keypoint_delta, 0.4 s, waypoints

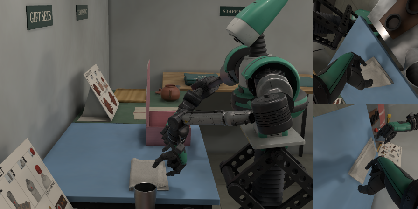R 44 561 1630, -58 79 19, -9 17 -98, 39, tips 15 10 124, 15 84 125, 6 44 74, -10 40 66, -22 39 59. L 29 566 1378, -66 69 30, -75 -60 -29, 31, tips 15 -15 124, 15 -79 125, 6 -43 75, -10 -40 66, -21 -39 60. Base. Camera 644, 0 23 97, 100 -2 0

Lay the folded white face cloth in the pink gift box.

R474474516547532493523516486t500500500i500500500m500500500r500500500l500500500 L467471548527543442529522481t500500500i500499500r500499499l499500499 B500500500
